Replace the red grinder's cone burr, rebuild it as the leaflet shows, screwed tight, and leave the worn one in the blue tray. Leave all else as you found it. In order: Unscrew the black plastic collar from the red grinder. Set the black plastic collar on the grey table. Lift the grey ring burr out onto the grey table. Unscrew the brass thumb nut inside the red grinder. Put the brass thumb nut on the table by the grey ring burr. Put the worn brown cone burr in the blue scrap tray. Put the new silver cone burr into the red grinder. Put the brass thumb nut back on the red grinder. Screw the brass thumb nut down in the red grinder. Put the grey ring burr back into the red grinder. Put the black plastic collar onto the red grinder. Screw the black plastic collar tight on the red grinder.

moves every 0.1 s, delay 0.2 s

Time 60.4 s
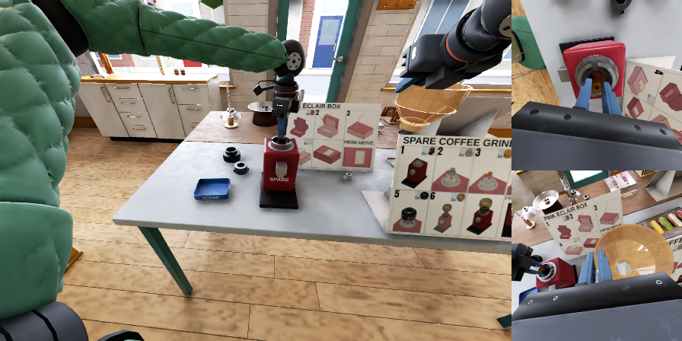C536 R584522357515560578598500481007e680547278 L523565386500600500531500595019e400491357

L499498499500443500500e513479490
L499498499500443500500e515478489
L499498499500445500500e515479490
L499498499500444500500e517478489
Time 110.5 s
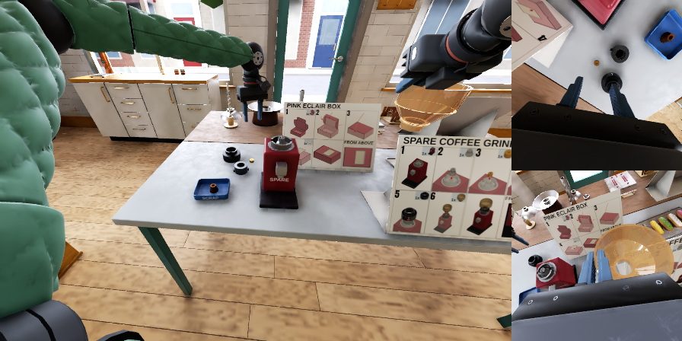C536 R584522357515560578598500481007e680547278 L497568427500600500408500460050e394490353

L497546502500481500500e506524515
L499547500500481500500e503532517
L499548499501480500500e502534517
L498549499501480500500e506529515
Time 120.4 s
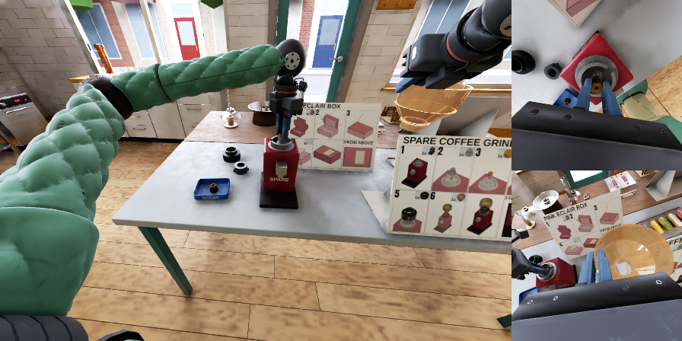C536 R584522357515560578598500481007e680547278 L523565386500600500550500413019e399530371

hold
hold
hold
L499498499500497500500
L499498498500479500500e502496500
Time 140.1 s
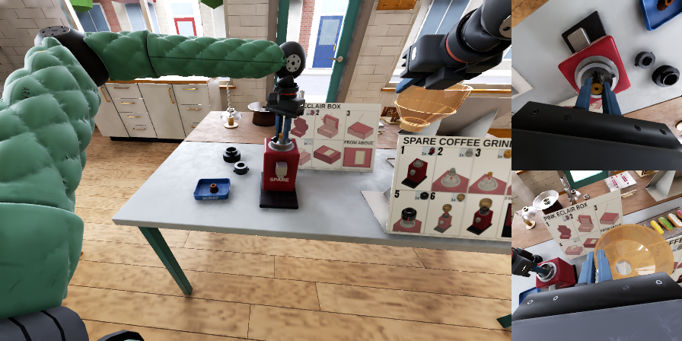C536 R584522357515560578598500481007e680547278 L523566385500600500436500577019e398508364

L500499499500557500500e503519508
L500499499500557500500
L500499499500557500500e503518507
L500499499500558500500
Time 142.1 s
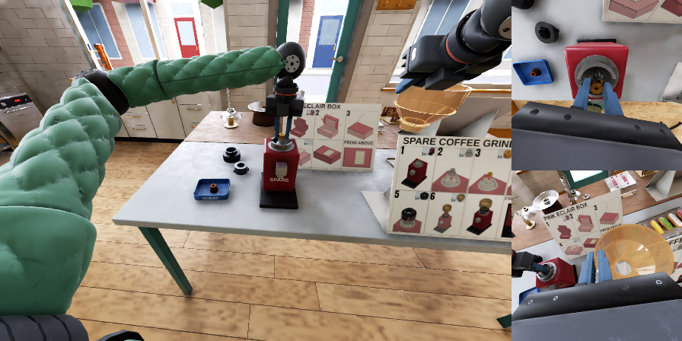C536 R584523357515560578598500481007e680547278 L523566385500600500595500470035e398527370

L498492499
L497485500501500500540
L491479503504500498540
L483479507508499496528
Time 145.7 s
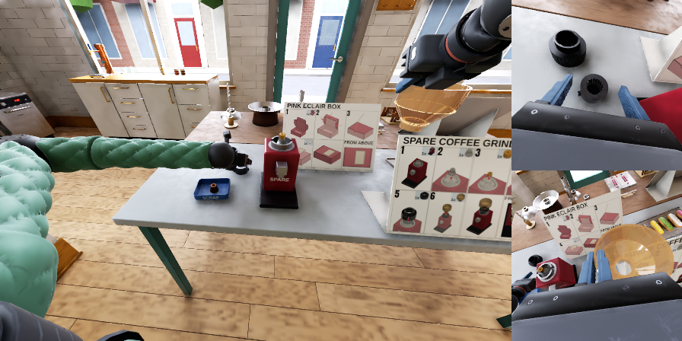C536 R585522358515560578598500481007e681547278 L484606409520561577597500476076e349560345

L500512501
L500507499
hold
hold
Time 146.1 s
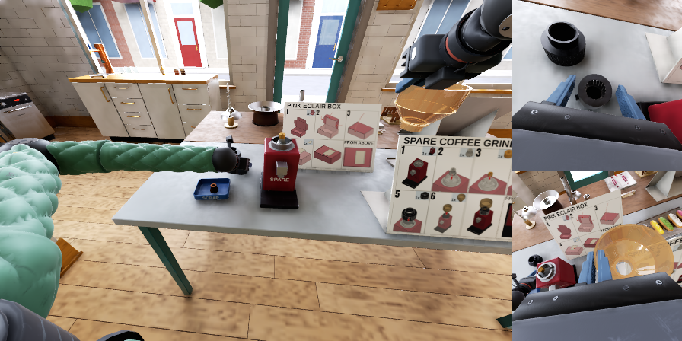C536 R584522357515560578598500481007e681547278 L484613412520561577597500476074e351563346

L500499499500500500460
L500499499500500500460
L500498499500500500460
L500498499500500500460
L500498499500500500490
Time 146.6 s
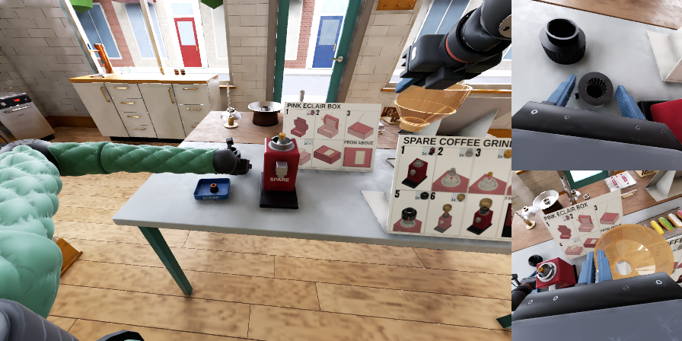C536 R584522358515560578598500481007e681547278 L484613412520561577597500476064e351564346

L500498499500500500490
L500498499500500500490
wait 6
L500497499
hold
hold
hold
L500488499
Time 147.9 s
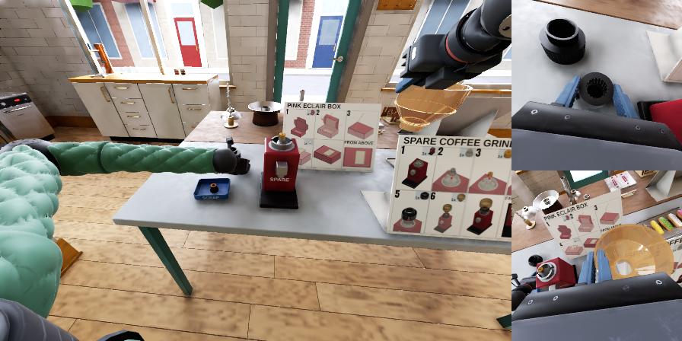C536 R584522357515560578598500481007e681547278 L485613412520561577597500475058e351563346

L500477499e501488502
L500464499501501500500
L500456499500503500500
L500447498500504500500
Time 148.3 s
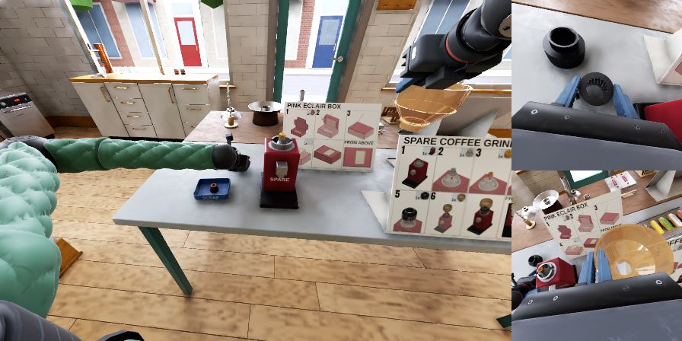C536 R584522357515560578598500481007e681547278 L485608412520561577597500475058e351561346

L501444498500504500500
L501441499501504500500
L501442499500504500500e500476498
L502441498500504500500e502475499
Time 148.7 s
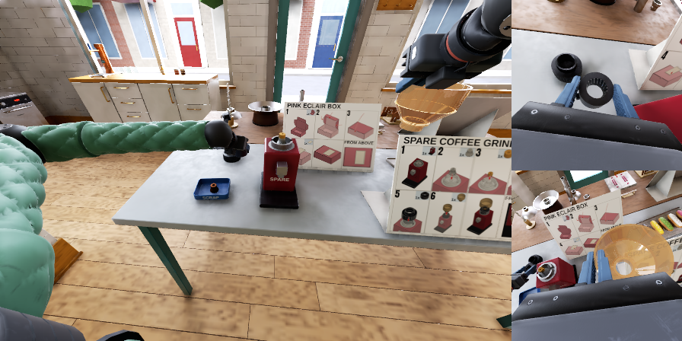C536 R584522357515560578598500481007e681547278 L485587412524561576595500470058e349553344

L504441497500505500500e503477500
L511444492501505500500e509480505
L520449487501505500500e514479510
L533462479500506500500e523479517
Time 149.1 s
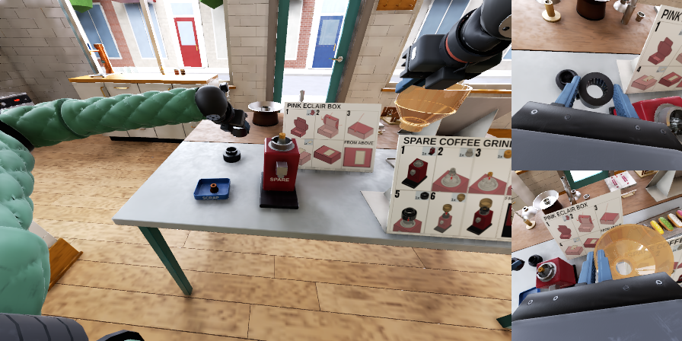C536 R585522357515560578598500481007e681547278 L486564411528561574593500464058e348543342

L542473474500506500500
L547488470500505500500
L548497469500504500500
L549501468500504500500
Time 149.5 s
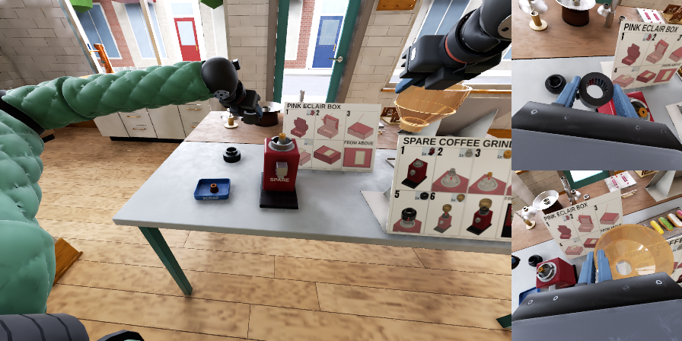C536 R585522358515560578598500481007e681547278 L499551403534561572590500457058e355534348

L546502470501504500500
L537501475501504500500e535494520
L525500483500503500500e524495513
L513498490
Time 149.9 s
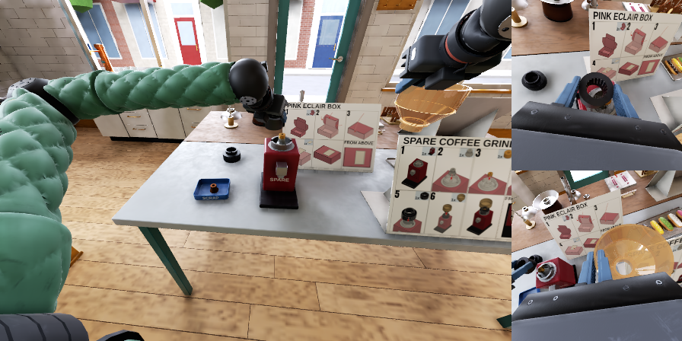C536 R584522357515560578598500481007e680547278 L519552391538561570588501452058e371530358

L505498495
L500498498500500499500
L499499499
hold
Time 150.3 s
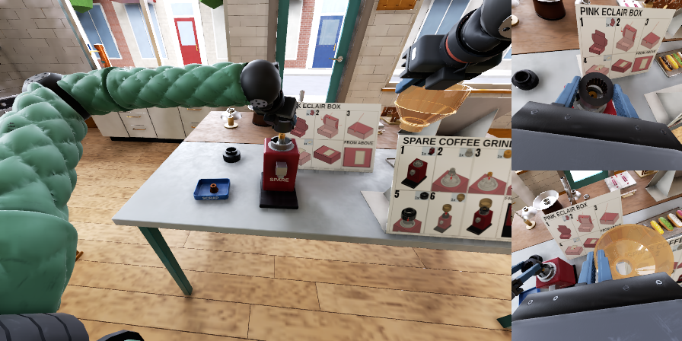C536 R584522357515560578598500481007e680547278 L524552387539561569587500451058e378528362

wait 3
L498498499
L497498499
hold
hold
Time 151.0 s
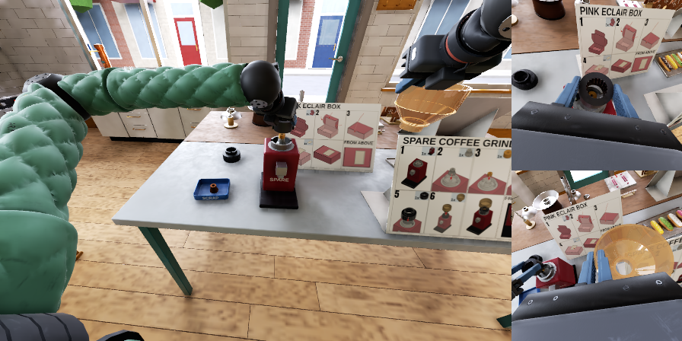C536 R584522357515560578598500481007e680547278 L524552387539561569587500451058e378528362

hold
L500508499
L500518500
L500526500
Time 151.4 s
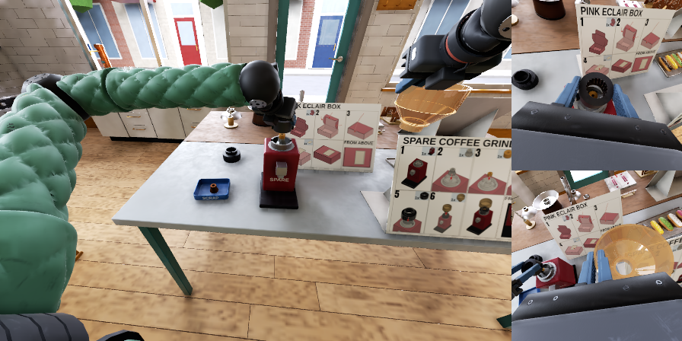C536 R584522357515560578598500481007e680547278 L524552387539561569587500451058e377528361

L499526499
L499522498
L498516498
L499508499
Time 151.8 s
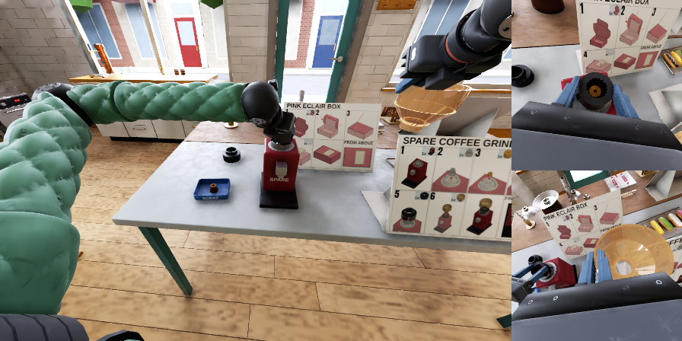C536 R584523357515560578598500481007e680547278 L524563388539561569587500451058e378533363

hold
hold
L499499499
L499499499500500500514
hold
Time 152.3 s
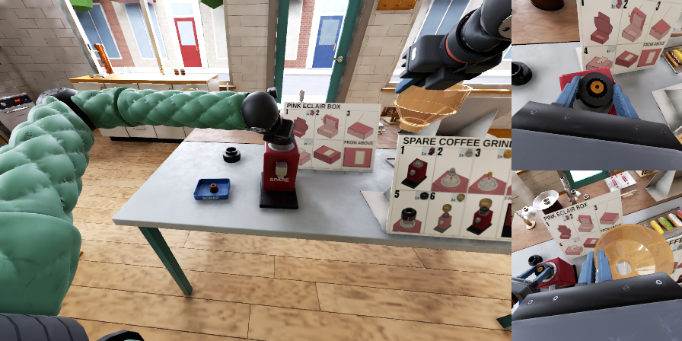C536 R584522357515560578598500481007e680547278 L524566388539561569587500451058e378536363

hold
hold
L499497499
L499487499
L498477500499499500538
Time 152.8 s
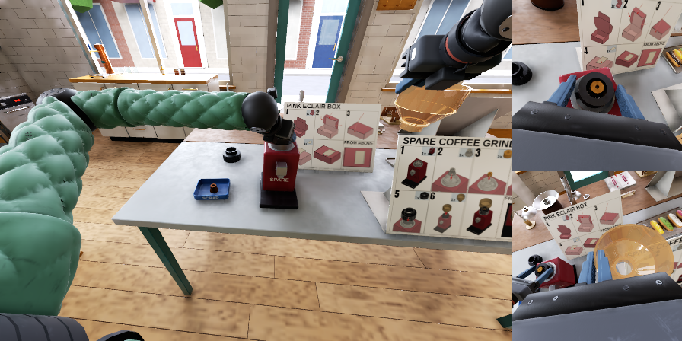C536 R584522357515560578598500481007e680547278 L524566388539561569587500451072e377536363

L494473503495495498500
L489477508490490496500
L481486516488486495500e495495496
L475496523488485496500
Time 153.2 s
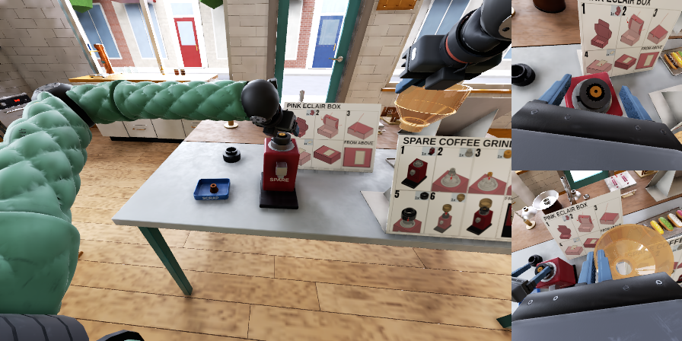C536 R584522357515560578598500481007e680547278 L523559388538562568588498453100e377533363

L472500526488484496500
L471500526488484495500
L472499525489485495500
L472500525489485496500
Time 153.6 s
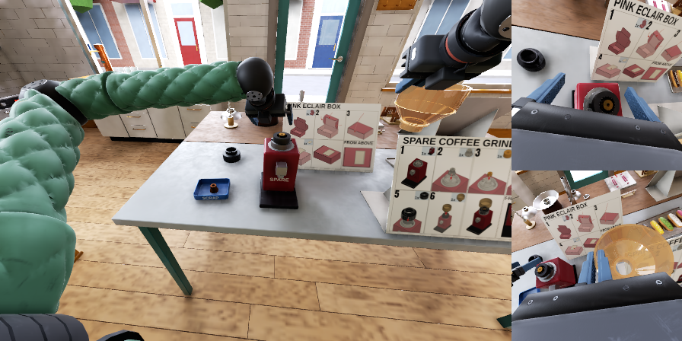C536 R584522357515560578598500481007e680547278 L514557397528572564595486474110e374532360

L472500525488484496500
L472501525488484495500
L473502524489485496500e495506498
L474504523488485496500e497505499
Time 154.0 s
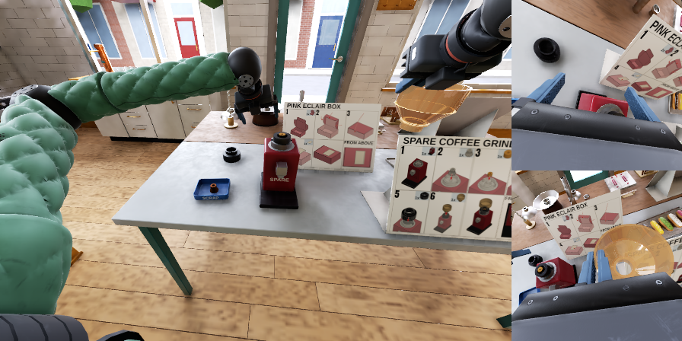C536 R584522357515560578598500481007e680547278 L503557408520580556597477498110e369534358

L475506522488484496500e498505500
L476509520488484495500e500507501
L478512519489484496500
L479515518490484497500
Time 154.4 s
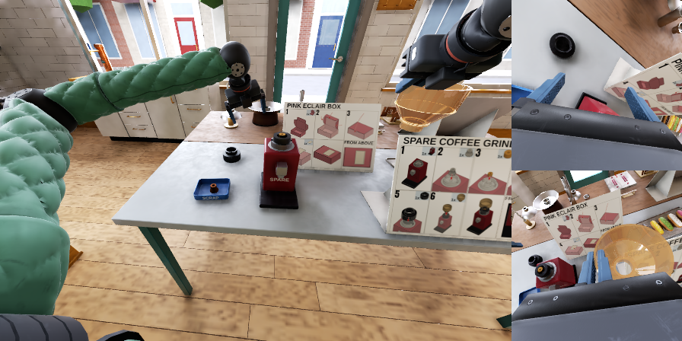C536 R584522357515560578598500481007e680547278 L493559417514588545593473524110e367536356

L482518516491483498500
L483520514491483499500
L484523512491483500500
L484526512491482500500
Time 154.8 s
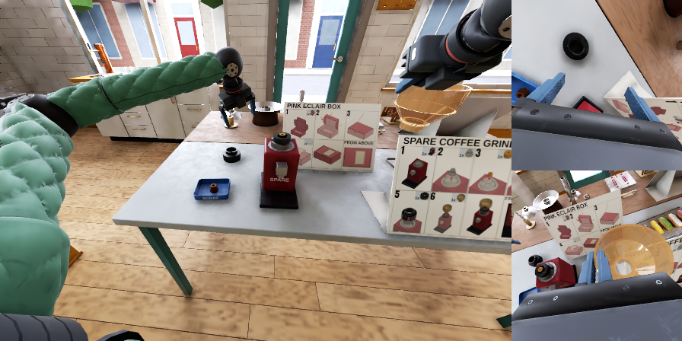C536 R584522357515560578598500481007e681547278 L484566425509593534583474549110e366539356

L485529511490482499500
L487530510490482499500e507512506
L488531509491483499500e509511507
L488531509491483499500e509513507
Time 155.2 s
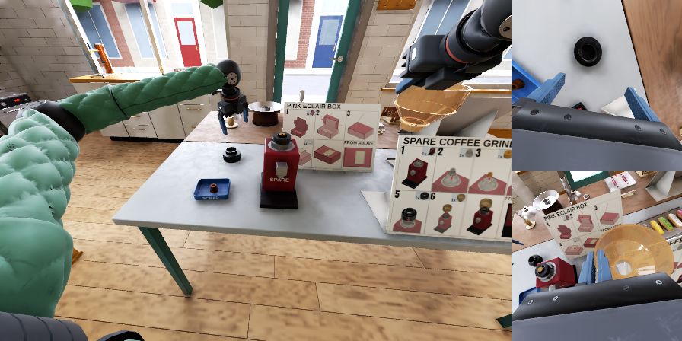C536 R584522357515560578598500481007e680547278 L478577431503597523568481571110e367543358

L487531509491482499500e509514507
L488530509491483499500
L489526508492485500500
L491522506494488500500
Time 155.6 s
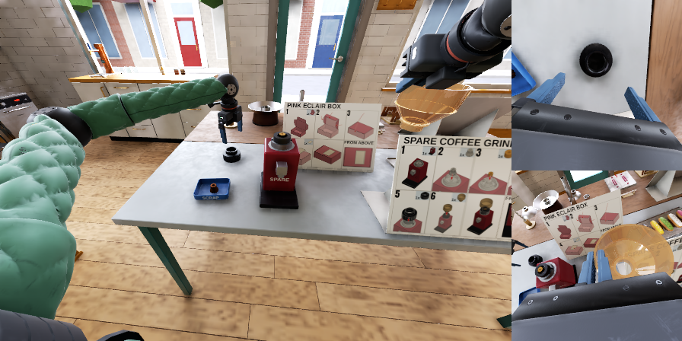C536 R584522357515560578598500481007e680547278 L473590435500600509548491587110e368547359

L495512503497493500500
L498504500499497500500
L500499499
hold
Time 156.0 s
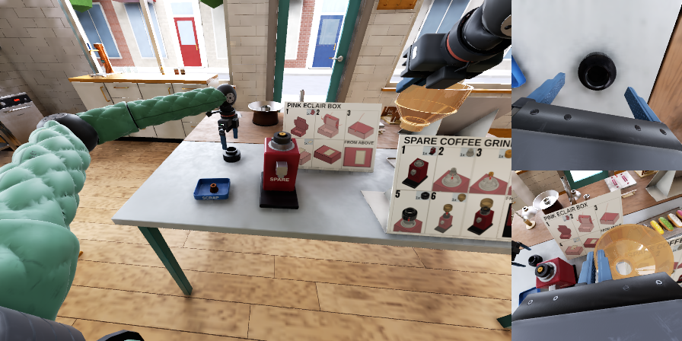C536 R584522357515560578598500481007e680547278 L470600437500600500532500595110e369551360

hold
hold
hold
hold
L501498499
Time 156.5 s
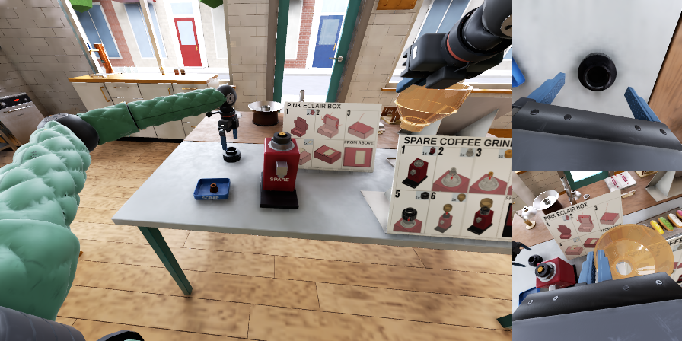C536 R584522357515560578598500481007e680547278 L470600438500600500532500595110e370551360

hold
hold
hold
L500510500500499500494
L500522500
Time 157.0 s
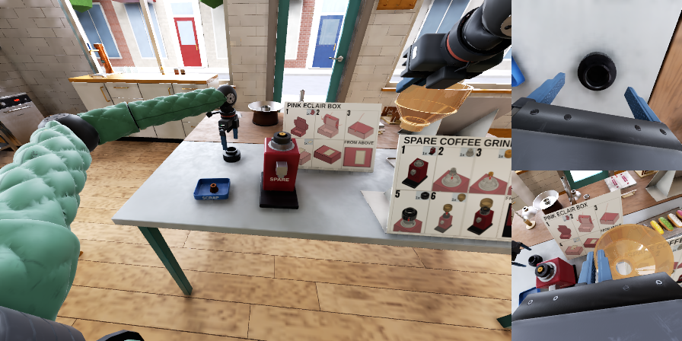C536 R584522357515560578598500481007e680547278 L470600438500600500532500595110e370551360

L499532500
L499533499e506515504
L500529499e505512503
L500519499500500499500
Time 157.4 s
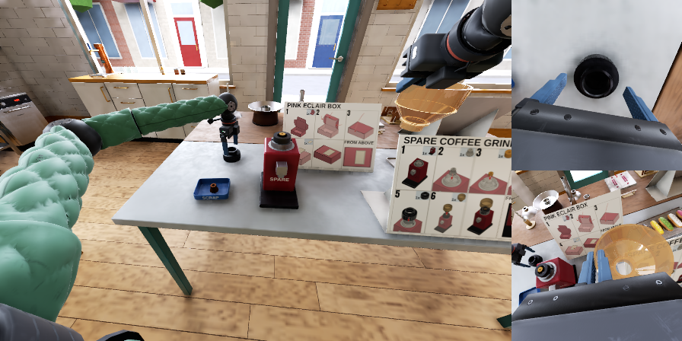C536 R584522357515560578598500481007e680547278 L470610438500600500531500595104e370555360

L500509499
hold
hold
L500499499500500500460
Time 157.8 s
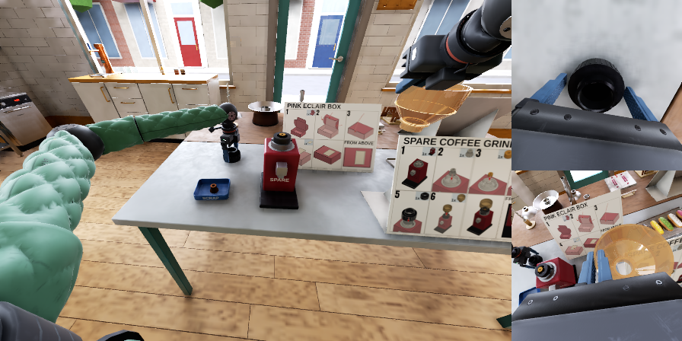C536 R584523357515560578598500481007e681547278 L470617438500600500531500595104e370559360

L500499499500500500460
L500498499500500500460
L500498499500500500460
L500498499500500500490
L500498499500500500490
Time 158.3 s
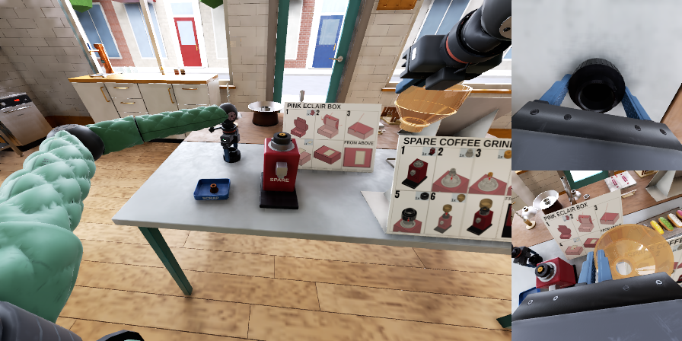C536 R584523357515560578598500481007e681547278 L470618438500600500531500595087e370559360

L500498499500500500490
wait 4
L500488499
L500477499
L501465498500494500500
L502458497500488500500e507484504
L506454493500483500500
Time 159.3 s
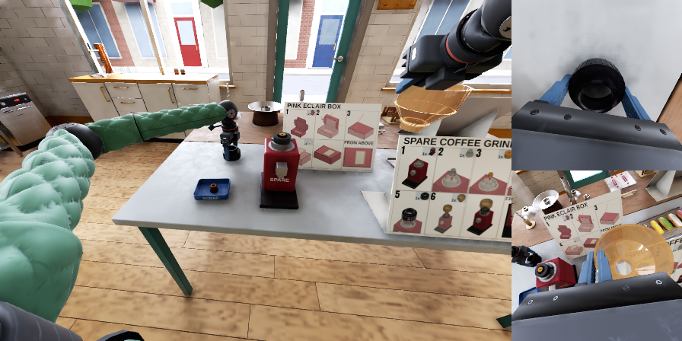C536 R584523357515560578598500481007e681547277 L470614438500600500531500595087e370558360

L509453490500481500500
L512452487500481501500
L513452486500481501500
L514451485500480500500e513479506
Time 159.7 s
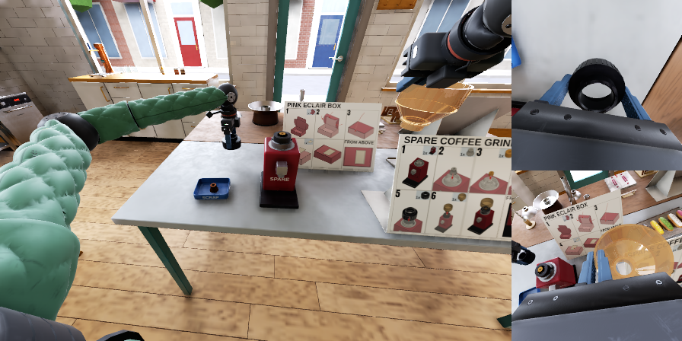C536 R584522357515560578598500481007e680547278 L472596436501600500510500600087e370550360

L514452485500480500500e512479505
L514453485500481500500e513480505
L515455484500481500500e515482506
L517459483500481500500e516483506
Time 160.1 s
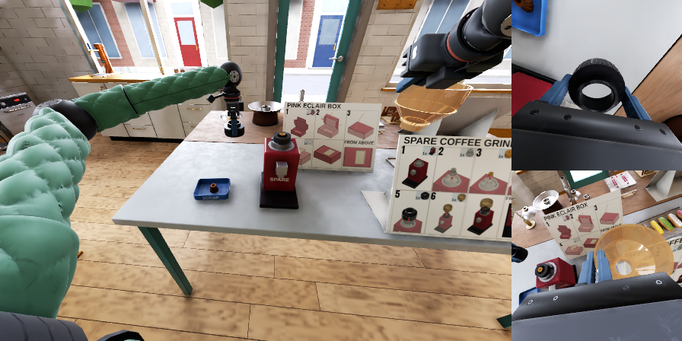C536 R584522357515560578598500481007e680547278 L477577430500600500482500598087e373542361

L520463480500481500500e516484506
L522472476499481500500e516487506
L525476474500481499500e516488506
L528483471500480500500e518490507
